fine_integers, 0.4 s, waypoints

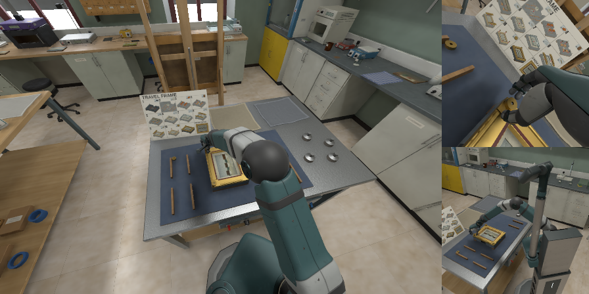R 390 605 93, 2 2 -100, 49 87 2, 35, tips 15 22 124, 24 72 126, 6 72 125. Base. Head 36 51. Camera 2 218 776, 51 37 -78, 59 -81 0
39010,60453,9301,7922,30265,310,3458,1544,2217,12426,2396,7169,12564,623,7182,12548,0,0,0,6268,8905

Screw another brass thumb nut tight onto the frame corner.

38921,60426,9212,1871,28399,-287,3412,1581,2257,12423,2391,7162,12566,618,7248,12505,14,0,1,6292,8910
